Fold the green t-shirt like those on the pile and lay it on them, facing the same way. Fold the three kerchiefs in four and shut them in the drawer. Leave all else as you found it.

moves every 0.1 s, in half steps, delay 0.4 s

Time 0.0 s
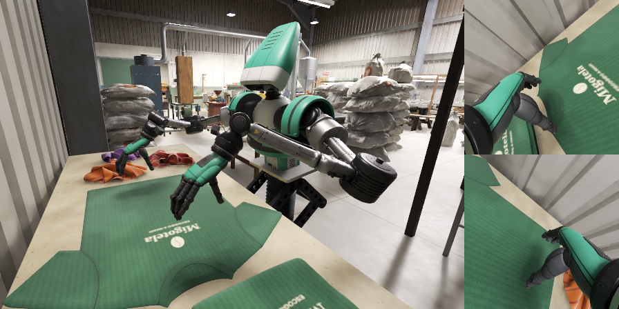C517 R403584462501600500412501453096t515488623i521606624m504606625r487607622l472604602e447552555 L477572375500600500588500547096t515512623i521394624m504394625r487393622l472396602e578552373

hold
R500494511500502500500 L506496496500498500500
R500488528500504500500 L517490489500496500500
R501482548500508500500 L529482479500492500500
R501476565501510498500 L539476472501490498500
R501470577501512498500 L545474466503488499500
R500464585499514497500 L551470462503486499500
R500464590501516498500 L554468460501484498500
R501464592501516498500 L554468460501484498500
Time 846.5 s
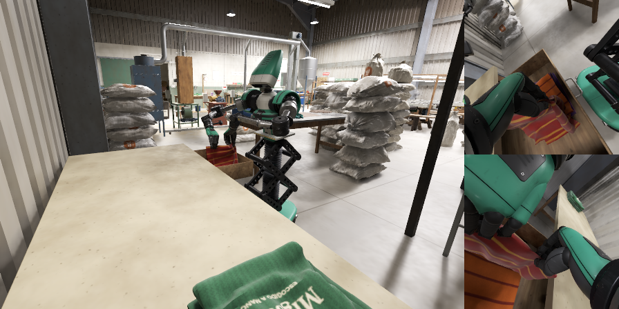C517 R473602618501598482547484413000t515531624i521546624m504546625r488547621l472588610e471554729 L503601638510599493547489412000t515464625i521451625m505452626r488453622l473451610e567554560

hold
hold
hold
hold
hold
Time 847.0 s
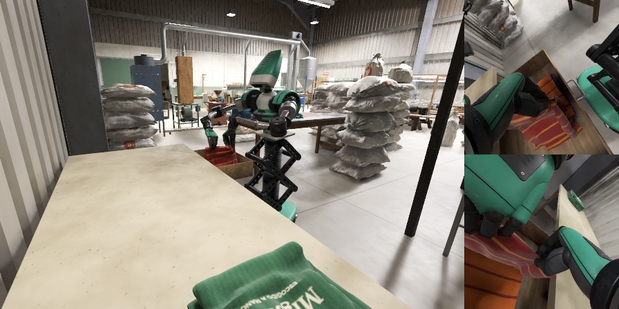C517 R471604621501598483547484413000t515531624i521546624m504546625r488547621l472588610e472554731 L501603640510599493547489412000t515464625i521451625m505452626r488453622l473451610e564555562

R498500506 L498502506
R496504511 L496504511
R492506516 L494506517
R488508521 L492508521
R487510523 L491510524
R486514525 L488512525
R487514523 L488514525
R487516523 L489516524
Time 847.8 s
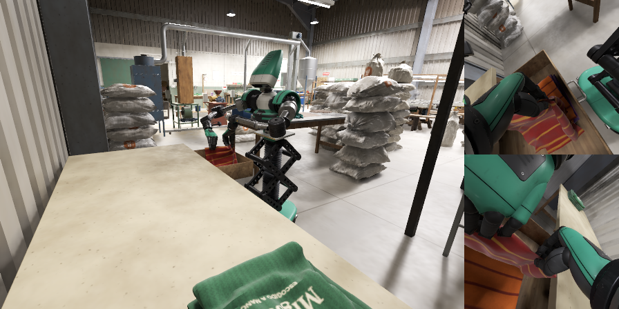C517 R470605624501598482547484413000t515531624i521546624m504546625r488547621l472588610e472554734 L500604643510599493547489412000t515464625i521451625m505452626r488453622l473451610e562557564

R487518523 L490518522498500499500
R490520522498500499500 L488520521
R488520521 L488520521
R488522521 L490520522
R490522520 L490522522
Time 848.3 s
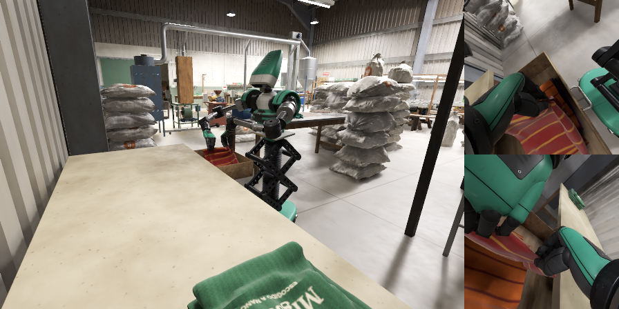C517 R466609630501598482547484413000t515531624i521546624m504546625r488547621l472588610e474556739 L497608650510599493547489412000t515464625i521451625m505452626r488453622l473451610e556559568

R490520522498500499500 L490522520498500499500e481504516
R488520521 L490520522
R488522521 L488520521
R490522522 L490520522
R490520522498500499500 L490520522498500499500
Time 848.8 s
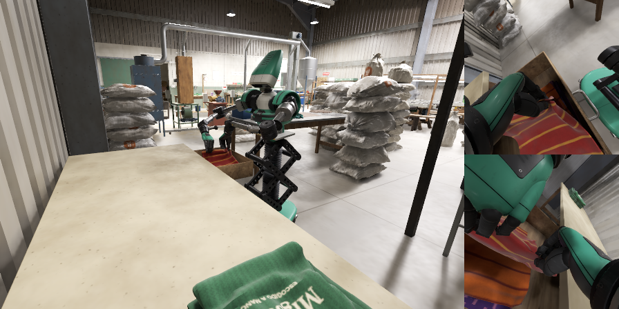C517 R464615636502598481547483413000t515531624i521546624m504546625r488547621l472588610e475558743 L494614655511599492547488412000t515464625i521451625m505452626r488453622l473451610e551562573

R490518520 L490518520
R491518518 L492516516
R493512512 L492514514
R495508509 L495510509
L498504506
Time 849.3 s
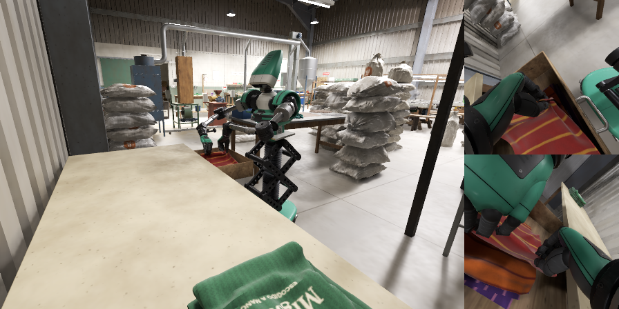C517 R460620641502598480546481413000t515531624i521546624m504546625r488547621l472588610e477559746 L491620661512599490546486413000t515464625i521451625m505452626r488453622l473451610e547564579

R499502502
hold
hold
hold
R499500504498500499500 L499502502
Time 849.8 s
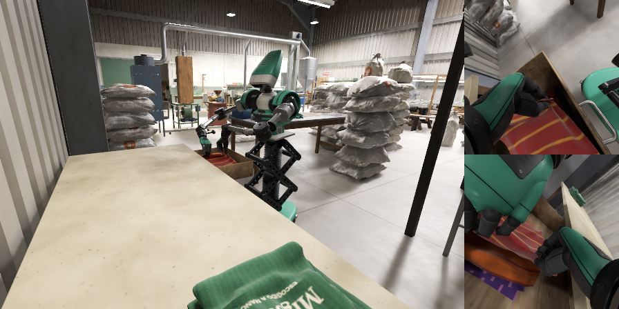C517 R459623644503598480546481414000t515531624i521546624m504546625r488547621l472588610e478560746 L489623664511599490546486413000t515464625i521451625m505452626r488453622l473451610e546566581

R497502507 L498504506498500499500
R494506511 L496508509
R493508512 L496510511
R492510514 L494512515
R492512516 L492512514
R492514516 L492512514
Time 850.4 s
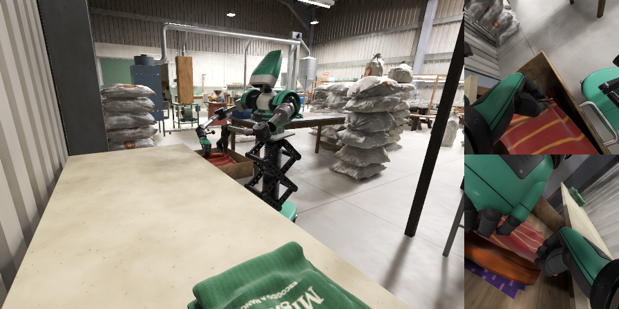C517 R458624645503598479546480414000t515531624i521546624m504546625r488547621l472588610e478560747 L489624665512599489546485413000t515464625i521451625m505452626r488453622l473451610e545566582

R492512514 L492514514
R493512512 L493514512
R493510512 L495510513
R496508509 L496508509
R497506507 L497506507
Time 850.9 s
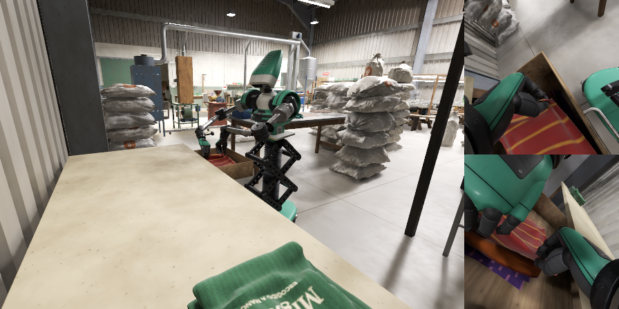C517 R456627649503598479546480414000t515531624i521546624m504546625r488547621l472588610e479561749 L487627668512599489546485413000t515464625i521451625m505452626r488453622l473451610e543568586

R499504504
hold
hold
hold
Rt505536484i498481490 L500500500t506460479i497522489
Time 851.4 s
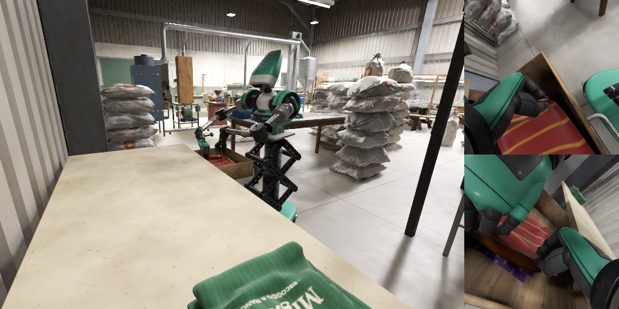C517 R455630652503598479546480414000t515531624i521546624m504546625r488547621l472588610e480562749 L486630671512599489546485413000t515464625i521451625m505452626r488453622l473451610e542569589

R499498502t503526490i499491495m500499497r499505501l500499500 L499500502t504471487i498512494m500504496r499494500l499495501
R499500504t501506498i501512502m500514500r499515502l500493501 L499500504t501496497i500492500m499490499r499486501l497482501
R499500504t500491501i500522502m500527503r499522502l502485500 L499500504t501514500i501480501m499479500r499478500l499475500
R499500504t500486501i500521501m501521501r499522501l502487499 Lt502518500i503480500m500481500r500484500l500482499
Ri500517500m500514500r500512499l501493498 L499498502t501518501i502483499m500485500r501492499l502492499
R499498502i500508499m500504498r501506499l499503499 L497498503t500507500i500493499r501494499l501497499
R499498504t500498500i500503499l499504499 Li500498500m500497500
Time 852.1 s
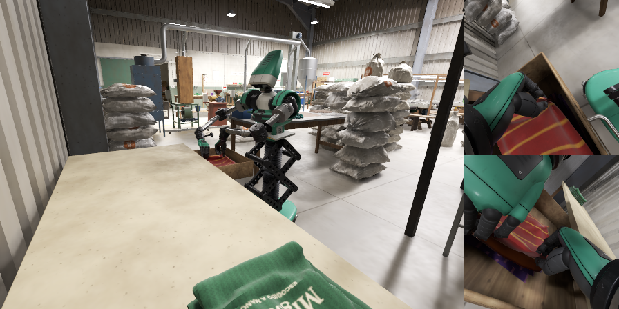C517 R455630652503598479546480414003t515536622i521552625m504554624r487556622l472581611e480561749 L485630671512599489546485413000t514461623i519446625m504446625r487443622l471440611e542569589

L499500502
R499500504m500499500 L499500504t500499500
R499500504
R499500504 L499500504
hold
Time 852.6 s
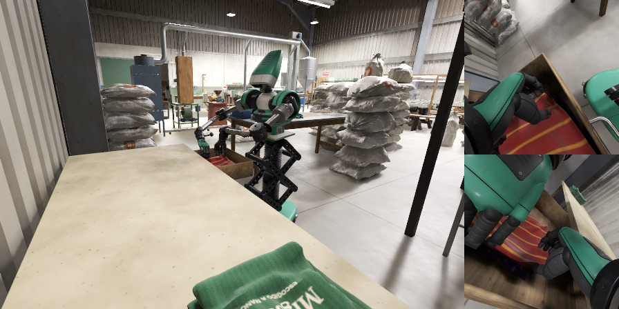C517 R454630653503598479546480414037t515521624i521573625m504573625r487573622l472575609e480561750 L485630672512599489546485413037t515480624i521427625m504427625r488428621l472426609e541569590

R499498504 L499498504
L499498502
R500500500
hold
hold
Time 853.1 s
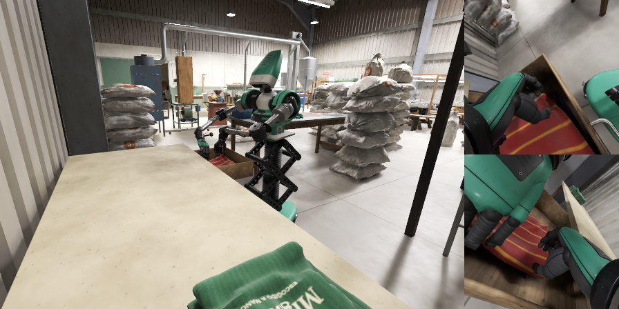C517 R454630654503598479546480414037t515521624i521572625m504572625r487573622l472575609e480561750 L484630673512599489546485413036t515479624i521427625m504427625r488427621l472426609e540569591

R500490500 L499490504
R499480502 L497480507
R499472502 L496472509
R500466500 L497466507
R500458500503500499500 L499460502502500501500e493480491
R500454500 L501454496
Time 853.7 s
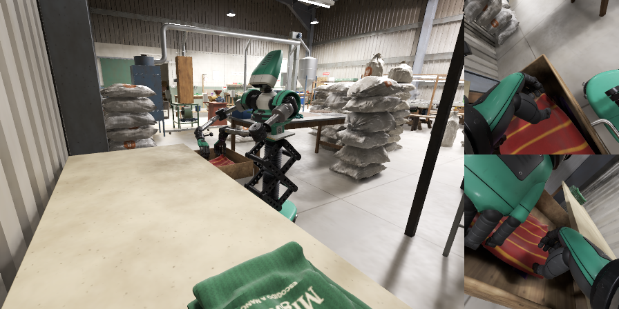C517 R454629654503598479546480414037t515521624i521572625m504572625r487573622l472575609e480561750 L484629673512599489546485413036t515479624i521427625m504427625r488427621l472426609e540569591

R503454499504500501500 L504454491504500501500
R503452499 L507454488
R502454501504500501500 L509454486502500501500
R500456500 L508456486504500501500
R501458498504500501500 L508458484504500501500
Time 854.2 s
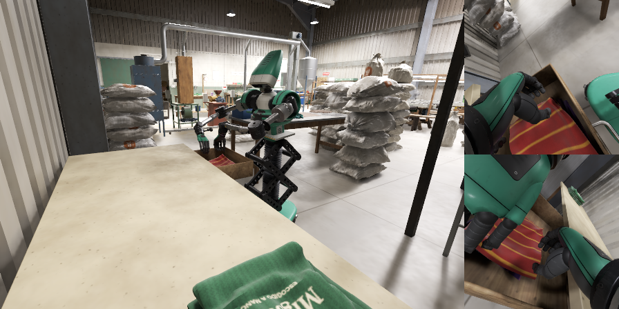C517 R454618654503598480546481413037t515521624i521572625m504572625r487573622l472575609e479556753 L484618674511599490546487412036t515479624i521427625m504427625r488427621l472426609e539564589

R501458496505500504500 L512460481504500501500
R504460495505500504500 L512460481506500502500
R507460494506500502500 L512460479506500502500
R505460491506500502500 L515462478506500502500
R508462490504500501500 L516462476506500502500
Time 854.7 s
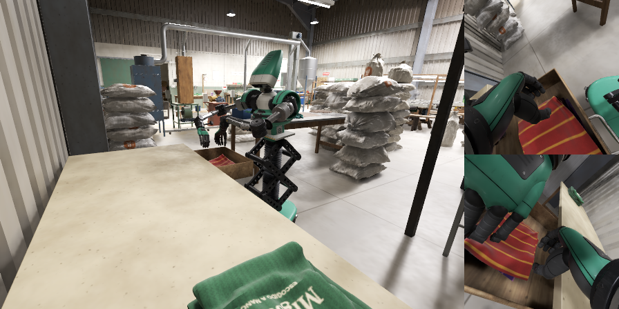C517 R454606654501599484547485413037t515521624i521572625m504572625r487573622l472575609e478551754 L486606670509599494547490412036t515479624i521427625m504427625r488427621l472426609e541561583

R509462488504500501500 L519464473504500501500
R509462488506500502500 L517464472504500501500
R511464487506500502500 L520464471506500502500
R512466485505500504500e490482488 L520466469506500502500
R512470485505500504500 L521470472504500501500e528484472
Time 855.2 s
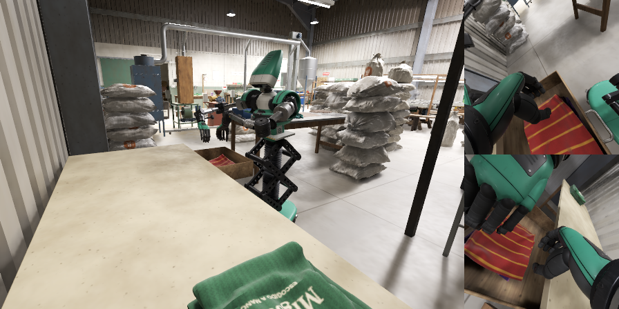C517 R455597652499599488547490412037t515521624i521572625m504572625r487573622l472575609e477548753 L489597665507600499547496412036t515479624i521427625m504427625r488427621l472426609e545559577

R511474487504500501500 L519474473504500501500
R508480490502500501500 L515480478
R507484494502500501500 L511486483502500501500
R503490497502500501500 L505492491
hold
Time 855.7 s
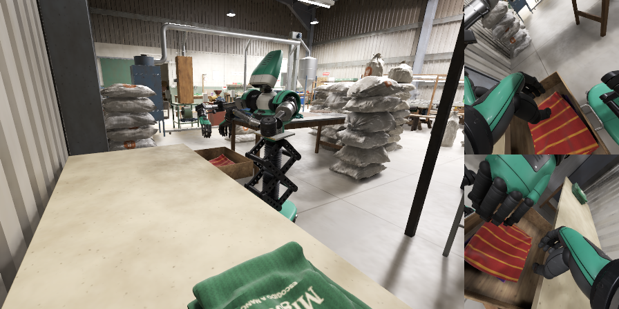C517 R458587649495600493547496412037t515521624i521572625m504572625r487573622l472575609e474543750 L495587656504600503547501412036t515479624i521427625m504427625r488427621l472426609e554555567

R500500500
L500500500
hold
B500507500
B500519500
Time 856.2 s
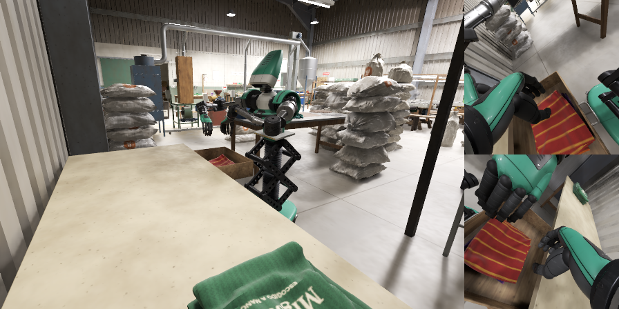C517 R459584647495600495547498412037t515521624i521572625m504572625r487573622l472575609e473543749 L497584653503600505547503412036t515479624i521427625m504427625r488427621l472426609e557554566

B500533499
B500543499
B499551499
B499554499
B500553498
B500549498
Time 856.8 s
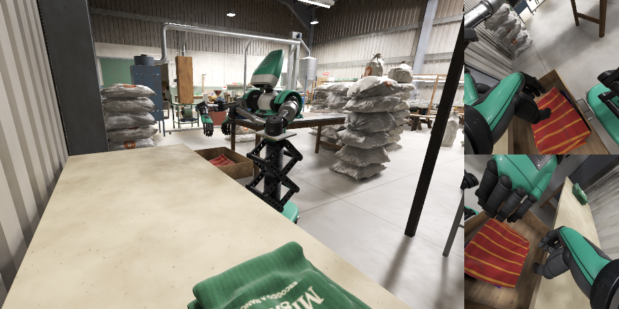C517 R463584639495600494547497412037t515521624i521572625m504572625r487573622l472575609e480543738 L501584645504600504547502412036t515479624i521427625m504427625r488427621l472426609e563554554

B500542499
B500530500
B500517500
hold
hold
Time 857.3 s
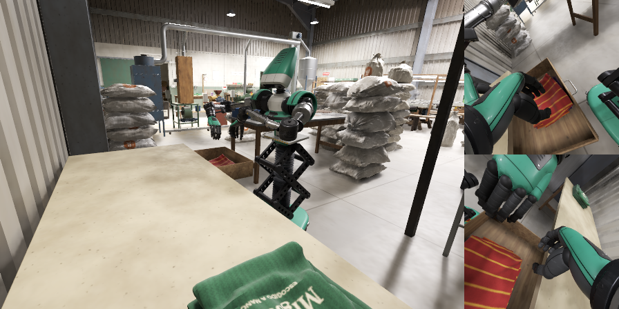C517 R476584617495600495546498411037t515521624i521572625m504572625r487573622l472575609e491543718 L514584622503600505547503412036t515479624i521427625m504427625r488427621l472426609e573554535

hold
hold
hold
hold
hold
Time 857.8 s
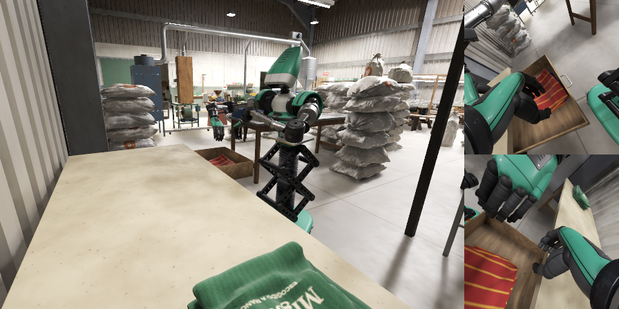C517 R480584610495600494546497411037t515521624i521572625m504572625r487573622l472575609e495543711 L518584616503600505547502412036t515479624i521427625m504427625r488427621l472426609e577554527

hold
Rt505503501i500504501m500501501
Rt528515498i501521500m500512503r500505500
Rt548536486i503548490m500535504r499523501l497509499
Rt547554469i505556480m500562490r497543495l493523494
